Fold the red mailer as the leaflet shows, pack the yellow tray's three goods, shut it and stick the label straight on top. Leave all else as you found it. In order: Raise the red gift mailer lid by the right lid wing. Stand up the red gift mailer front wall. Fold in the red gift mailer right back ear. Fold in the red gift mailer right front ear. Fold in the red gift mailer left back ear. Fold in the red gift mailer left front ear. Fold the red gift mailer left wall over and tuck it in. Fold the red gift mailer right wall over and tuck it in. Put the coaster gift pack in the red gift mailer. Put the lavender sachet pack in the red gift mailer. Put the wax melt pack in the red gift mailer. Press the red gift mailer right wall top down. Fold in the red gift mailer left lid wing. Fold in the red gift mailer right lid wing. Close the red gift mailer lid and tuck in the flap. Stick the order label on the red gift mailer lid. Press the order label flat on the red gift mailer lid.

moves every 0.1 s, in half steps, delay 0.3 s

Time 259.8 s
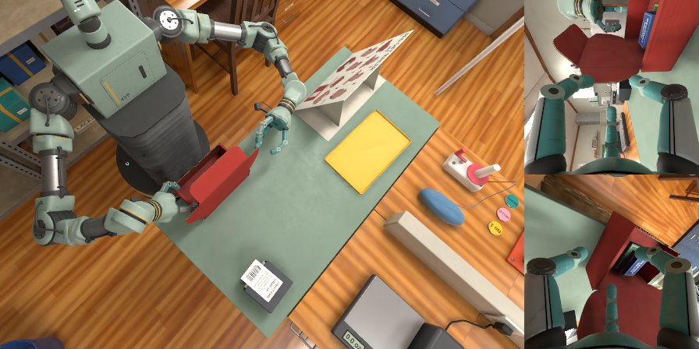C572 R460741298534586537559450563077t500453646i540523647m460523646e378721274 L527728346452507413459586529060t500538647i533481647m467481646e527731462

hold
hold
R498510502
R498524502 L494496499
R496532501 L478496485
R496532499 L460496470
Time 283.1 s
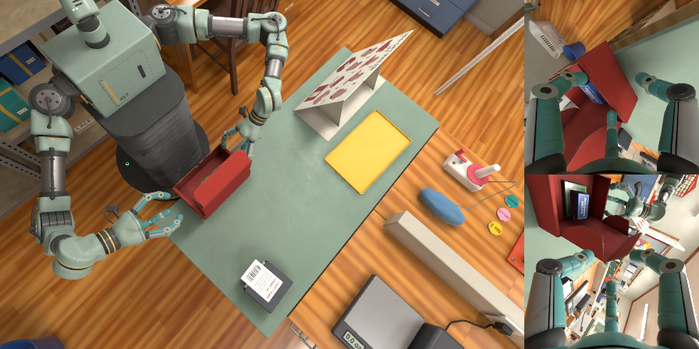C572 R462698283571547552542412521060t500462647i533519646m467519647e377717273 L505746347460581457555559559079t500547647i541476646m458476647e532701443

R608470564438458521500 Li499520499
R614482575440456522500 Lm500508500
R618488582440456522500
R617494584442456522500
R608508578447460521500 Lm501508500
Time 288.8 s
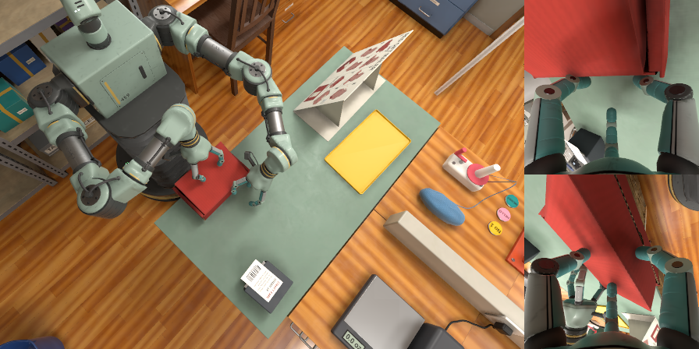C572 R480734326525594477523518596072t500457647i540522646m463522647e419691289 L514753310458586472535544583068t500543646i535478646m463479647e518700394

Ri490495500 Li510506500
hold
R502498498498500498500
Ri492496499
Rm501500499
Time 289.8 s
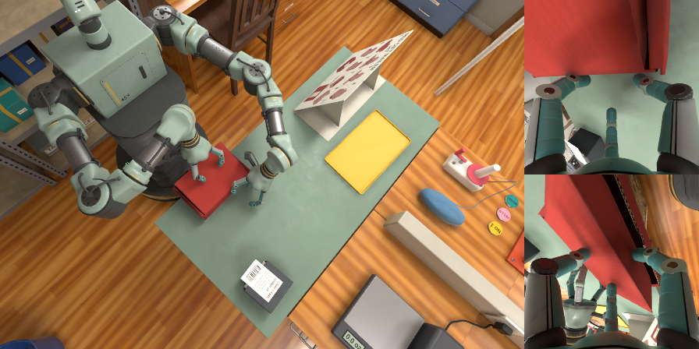C572 R480735326525594477523518596070t500456647i536520647m462522646e419691289 L514753310458586472534544583069t500543646i537479647m463479647e518700394

R495512507512500514500t500494500i503503500m495504501 Li507503499
R493514507514500516500t500498500i500501499m498503500
R491520509514500518500t500494500i504503500m493506500
R491524509516500518500t500498500i503502500m496505500 L497496506t500498500i501500500m502502500
R491530509512500514500t500495500i506503500m494506500 L506464513499504496500t500495500i494499500m504502499
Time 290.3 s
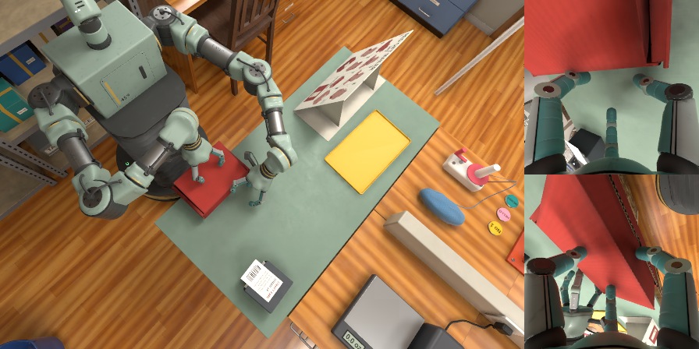C572 R479737327518597484522512597082t500451647i541524647m456523647e419693289 L514753310457586472535544583071t500543646i541481647m463479647e518700394

R493534509509500509500t500497500m496505500 L517424525497506493500i493498500
R493528507i503501500 L522402560493508491500i494499500m502501500
L518406598492512487500i495500500
R494506501489500490500m501502500e498514498 L513422631490514484500t500498500i497500500m502501500
R492502497473500474500m502501500 L511428645490516482500t500493499i492504499m509505498
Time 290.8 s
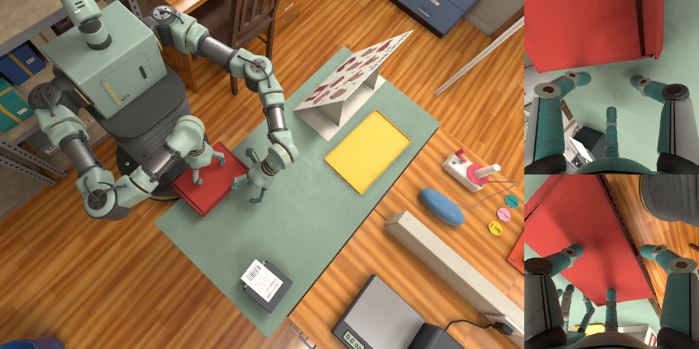C572 R477742329509599492522506597095t500445647i547527646m449529646e420697289 L515747312459587473538544582064t500539647i538480646m466480646e519697396

R487500492461500460500m503501500e480486487 L509432649490516484500t500501500i498501500m500501500
R486500488456500453500m503498500e477460489 L509432647490518484500t500502500
R494496483467500463500m503497500e481452493 L507434645492518485500m496498501
R511498477481498477500e486468496 L508434641492518483500
R526498471e491492495 L507450608494512487500
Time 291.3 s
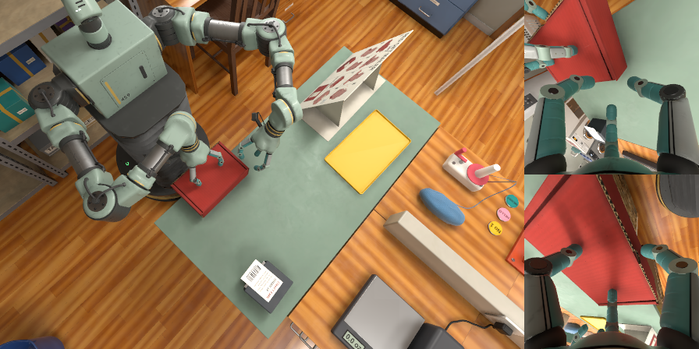C572 R476744328522595479523516596096t500445647i547527647m450531646e419699288 L519732338466589470550544574055t500536646i531482646m470483646e528686422

R533498466498500498500 L503470563
R533498466
R531496466
R519476479 L496498497
R505446495
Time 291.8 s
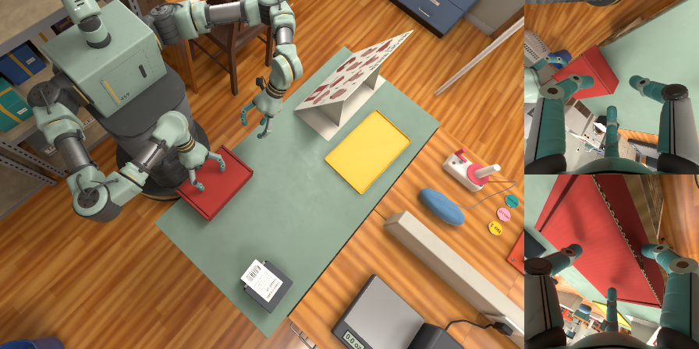C572 R481744322535588468525524594095t500445647i548528647m452528646e416693286 L520722361472590468561543567059t500538646i532481646m468482646e529681448

R493418507i499499500
R486410514
R486430510
R491458507
R494484501
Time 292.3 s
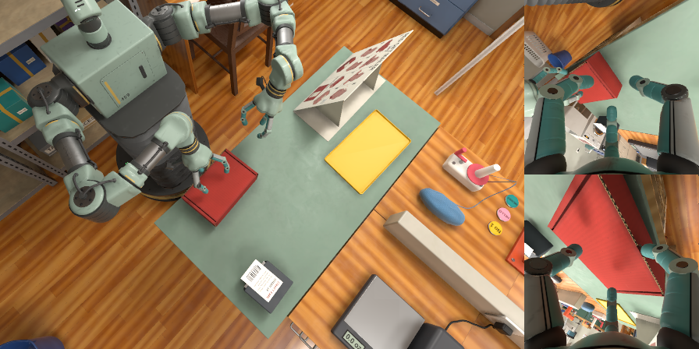C572 R483736320535588468526524594094t500445647i548527647m452528646e415689287 L520722361471590468561543567059t500538646i532481646m468482646e529681448

hold
hold
hold
hold
hold
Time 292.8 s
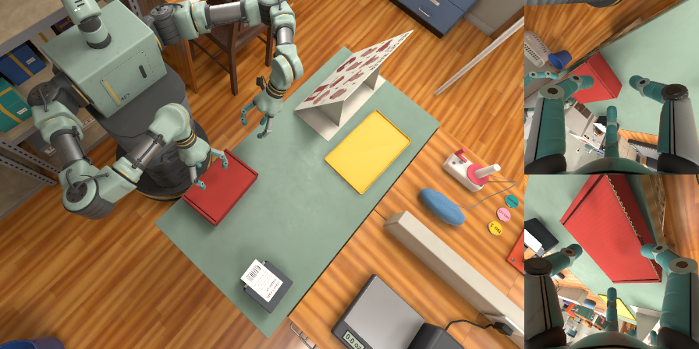C572 R482729321535588468526524594094t500445647i547527647m452528646e415683288 L520722361471590468561543567059t500538646i532481646m468482646e529681448

R496496499 L494496499
L494494499
hold
R496496501
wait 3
R486478486
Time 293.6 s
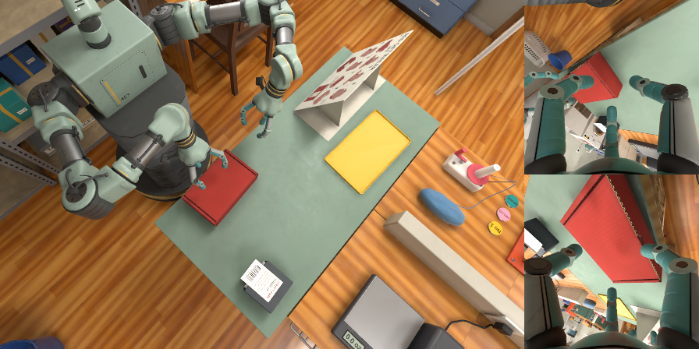C572 R482729321535588468526524594094t500445647i547527647m452528646e414683288 L520721360471590468561543567059t500538646i532481646m468482646e529681448

R476458470500498500500t500503500i496498500m504497500
R469448451494492497500t500511500i489494500m511493500
R470456439489484494500t500511500
R479476432481472491500t500511500i489494500m511494500
R488494428475466488500t500512500i490494500m510494500
R494506428473460488500t500512500i490494500m510494500
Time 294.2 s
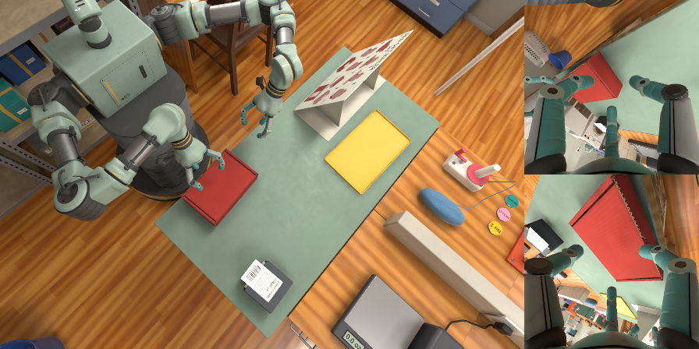C572 R479723316536588468524525594080t500452647i541524647m459524646e407679285 L520721360471590468561543567059t500538646i532481646m468482646e529681448

R496510427471460488500t500512500i490494500m510494500
R498512429471460488500t500512500i489494500m510494500
R500514429469460488500t500511500i490495500m510494500
R506518428470460486500t500508497i490494496m510494496
R513520427468462485500t500503500i498498500m502499500
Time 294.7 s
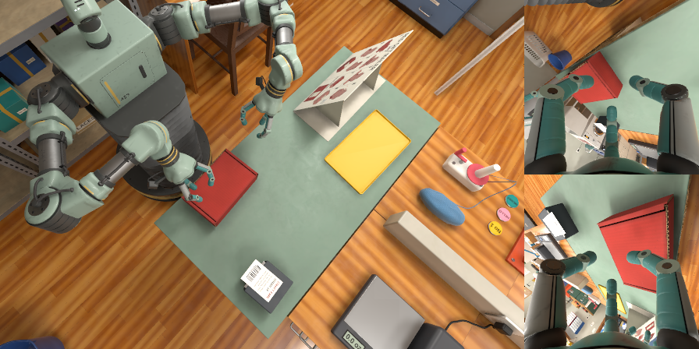C572 R478722301551578465502540592045t500470647i526515647m474515646e392684277 L520721360471590468561543567059t500538646i532481646m468482646e529681448

R521526426467464487500t500506498i493496497m507496497
R529528427467466487500t500515493i482490490m517490491
R534530430467468487500t500502499i497499499m502499499
R538532435467470487500t500493503i507504504m493504504
R541532437467472487500t500490505 L498498502
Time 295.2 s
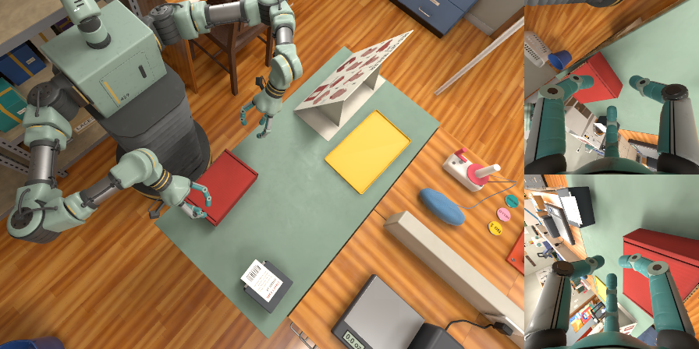C572 R481726286567565465483559579019t500482645i515508644m485509644e379696273 L520721360471590468561543567059t500538646i532481646m468482646e529681448

R543534440467474487500e496548499
R545534440467476489500m498501501
R547536442467478489500
R550536445469478489500
R550536447469480488500
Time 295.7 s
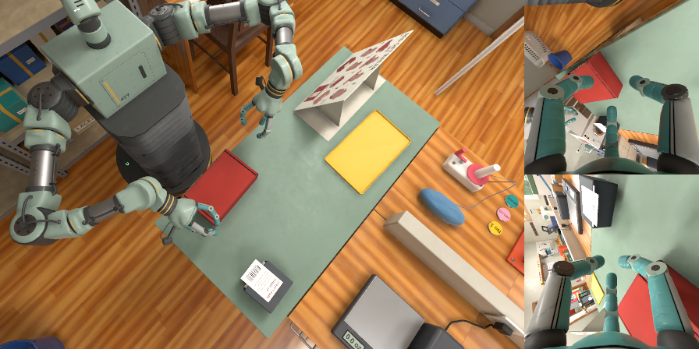C572 R489732274578553467475575561025t500479646i517510646m482510646e376705272 L520721360471590468561543567059t500538646i532481646m468482646e529681448

R550536447471480488500
R550538447469480488500
R550536445469480489500
R548534448471480490500e542548514
R534522462479486491500
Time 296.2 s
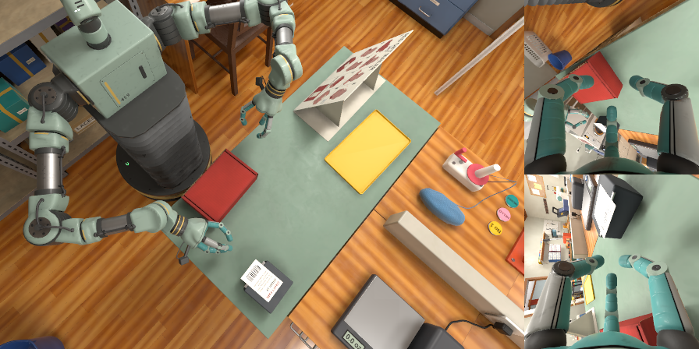C572 R500740262587540469473588538026t500479647i518510646m482510646e378714273 L520721360471590468561543567059t500538646i532481646m468482646e529681448

hold
hold
hold
hold
R498498502
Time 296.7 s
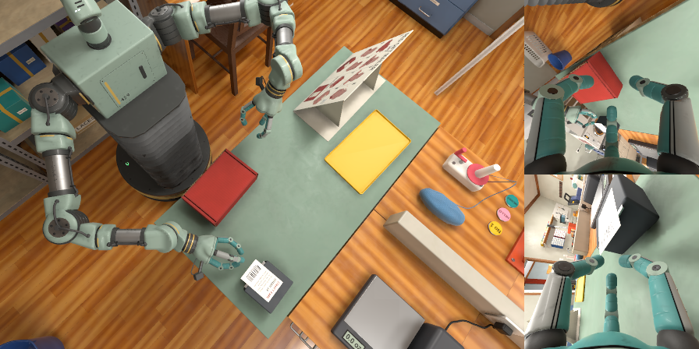C572 R509746253592529474476595519026t500479647i518510646m482510646e384722275 L520721360471590468561543567059t500538646i532481646m468482646e529681448

hold
hold
R500498502
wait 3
R498498486
R500498470500498500500e514488500
R514496458e532478503
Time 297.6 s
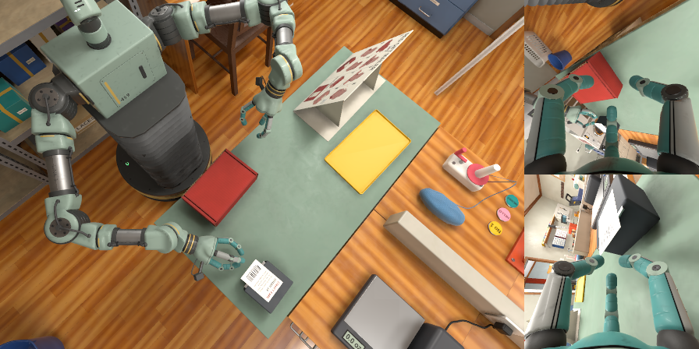C572 R509746253592528474476595519026t500479647i518510646m482510646e384723275 L520721360471590468561543567059t500538646i532481646m468482646e529681448

R530494458e549472507
R537486467
R532478474
R520468485
R512462490
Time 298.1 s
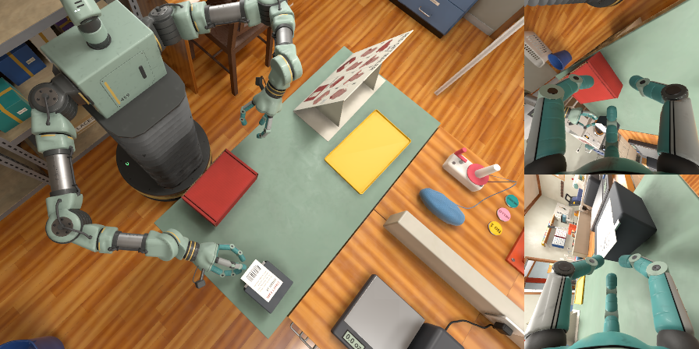C572 R512746246593528475476595519026t500479647i518510646m482510646e390719276 L520721360471590468561543567059t500538646i532481646m468482646e529681448

R512466490
R516472488t500504500i497498500m503498500
R514484490t500505500i496498500m504498500
Rt500505500i496498500m504498500
Rt500505500i496498500m504498500
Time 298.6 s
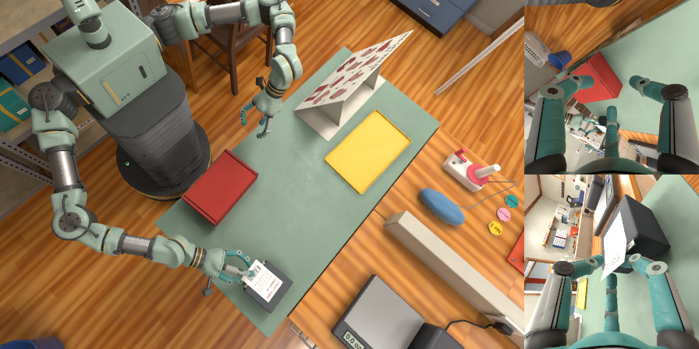C572 R517741243593528475476595519026t500479647i518510646m482510646e394712276 L520721360471590468561543567059t500538646i532481646m468482646e529681448

R495500503t500505500i496498500m504498500
R495500505t500505500i496497500m504498500
R495502505t500505500i498499500m504498500
Rt500500499i500500499m504498500
R497502506i500500499m504497500
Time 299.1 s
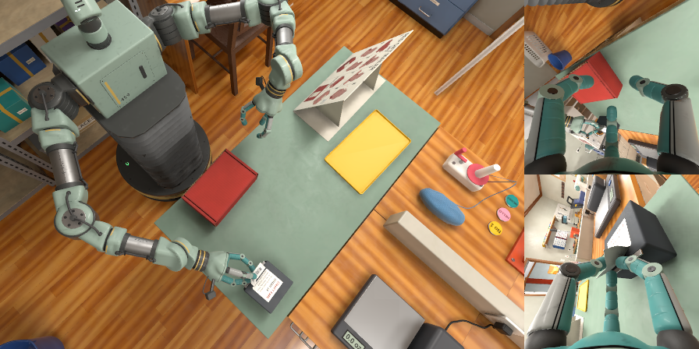C572 R519739241593528475476595519013t500486647i513508647m487507647e398708277 L520721360471590468561543567059t500538646i532481646m468482646e529681448

R497502506t500503499i496498499m502499499
R497502506t500507498i492496497m505497496
Rt500509497i490495496m507496495
R497496504i491495495
R502486500i490495495m504495497
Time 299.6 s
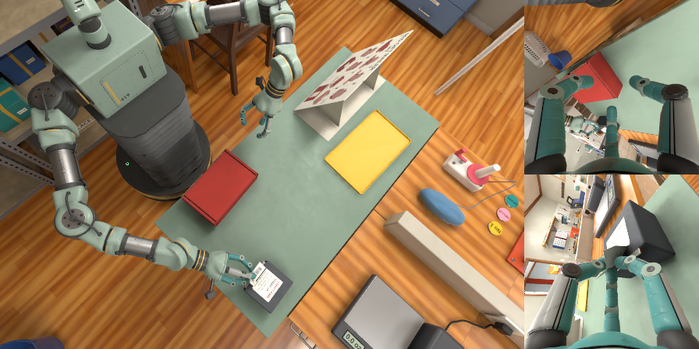C572 R518740241593528475476595519008t500488646i512507647m492505647e397709277 L520721360471590468561543567059t500538646i532481646m468482646e529681448

R506472499
R508464497i491495495m504495497
R510460497i493496496
R507458497t500503498i497498498m502499499
R502452498
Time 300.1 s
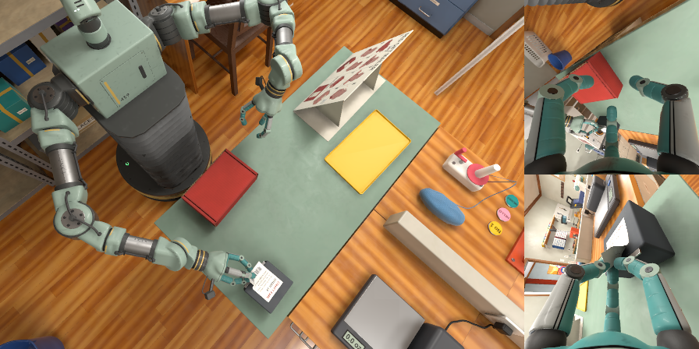C572 R519738241592529475476595519000t500492646i508505645m494504644e399705277 L520721360471590468561543567059t500538646i532481646m468482646e529681448

R500440500t500503499
R497430504
R495422505
R495424507
R493446507
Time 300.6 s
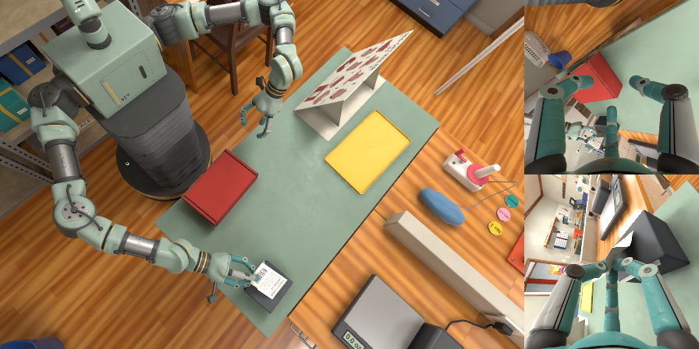C572 R521731239593528475476595519000t500492646i508505645m494504644e401696279 L520721360471590468561543567059t500538646i532481646m468482646e529681448

R493470505
hold
hold
hold
hold
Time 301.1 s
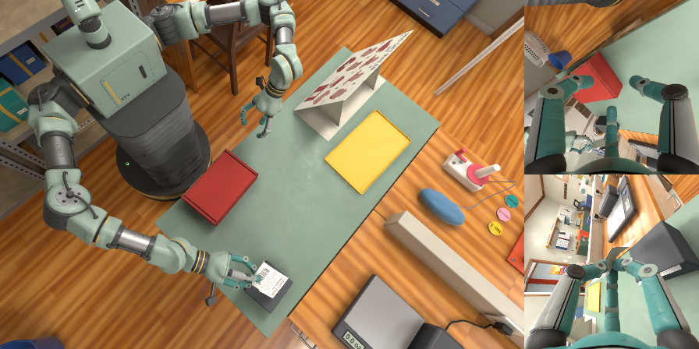C572 R520718240593529475476595519000t500492646i508505645m494504644e403681282 L520721361471590468561543567059t500538646i532481646m468482646e529681448

hold
hold
R495498509
hold
hold
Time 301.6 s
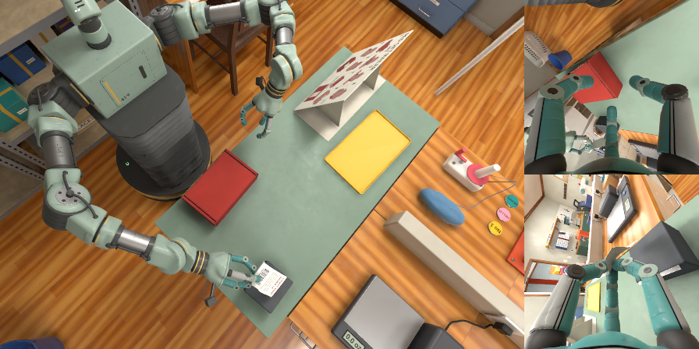C572 R520718239593529475476595519000t500492646i508505645m494504644e403681282 L520721360471590468561543567059t500538646i532481646m468482646e529681448

hold
hold
R480496542505500509500t500503498i497499499m502498499
R465492578508500515500e450488485
R450486608511500522500e436474485
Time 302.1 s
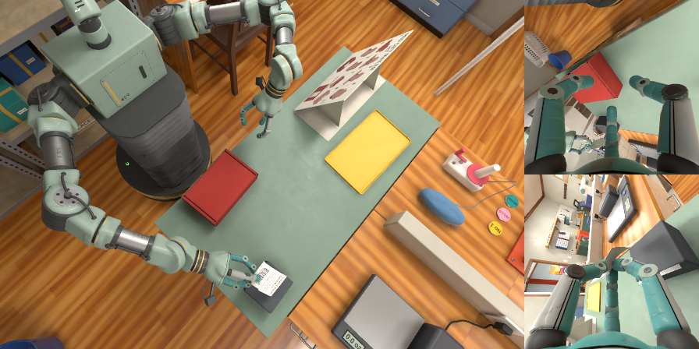C572 R520718240593529475476595519000t500492646i508505645m494504644e402682282 L520721360471590468561543567059t500538646i532481646m468482646e529681448

R445484617513500522500 L493496495500502502500t500496500i497502500m504502500
R444486621513498524500t500504498i496498498m503497498 L482494457493508509500t500489500i490506500m510506500
R448490620514498526500i495497497m504496497 L470492413487516518500t500489500m510506500
R449494618516498529500t500505498e482428524 L461496375480522523500t500489500i490506500m510506500
R449498616518498531500m505496497e491424531 L457504362478524527500t500489500i490506500m511506500
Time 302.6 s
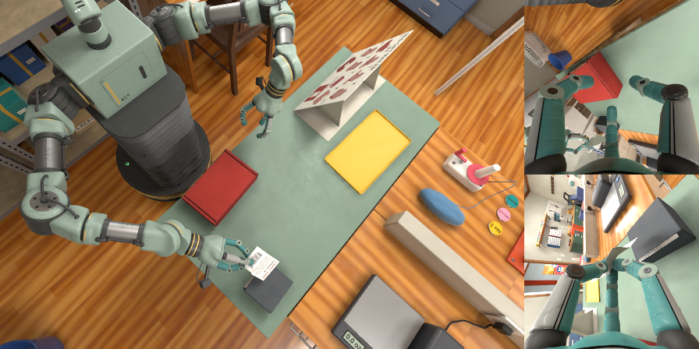C572 R513716256589540477466591525000t500492646i508505645m494504645e391677279 L520721360471590468561543567055t500535646i531482646m469483647e529681447

R447502616518498531500e497426534 L455520362476522527500t500497500i497501500m502501500
R447502618517498533500 L453534366476522527500t500493497i490505496m510505495
R449504618517498535500 L454546370476520527500t500497500i497502500m504502500
R449506616519498537500 L457550377476518525500i498502501
R449508616521498537500 L470540413483512518500t500499502i500501502
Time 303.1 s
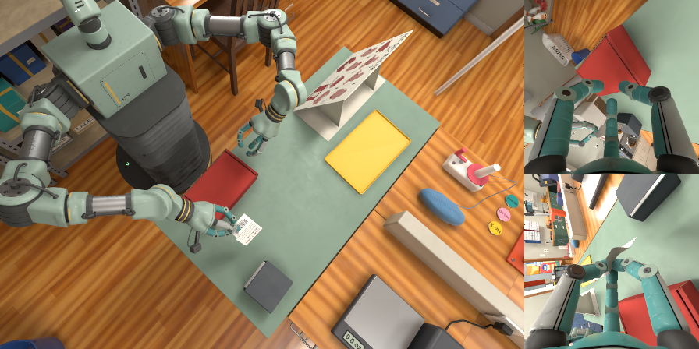C572 R502716279579559483448579534000t500493646i508505645m494504644e387662285 L512722335451579463561561551025t500521646i518489646m482490647e529689423

R452512610519498535500 L483522453t500492497i490506495m510506495
R459522591516498529500 Lt500499500i499500500m501501500
R466532568509498520500 Li501499501m498499501
R471540544t500504498i496498498m504497498e514502502
R474546529503500505500t500503498i498499499m503498498e510508499
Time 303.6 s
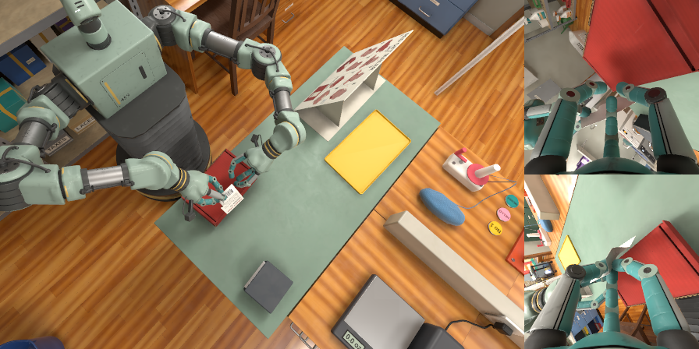C572 R493718300564577492432561542000t500493646i508505645m494504644e388654290 L505730315437567460556574537012t500515646i513493646m488493646e525698407

R473544522
R471540522i497498498
R468538524
R470536524
R479528517
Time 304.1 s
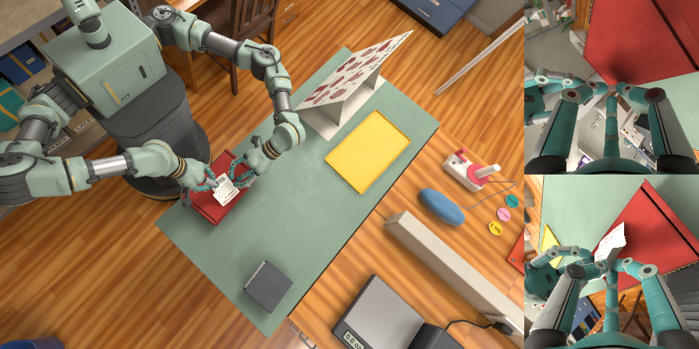C572 R486728311557582496427552544000t500492646i508505645m494504644e390653291 L505730315437567460556575536015t500516646i513492646m487492647e525698407

hold
R495504503
hold
hold
hold
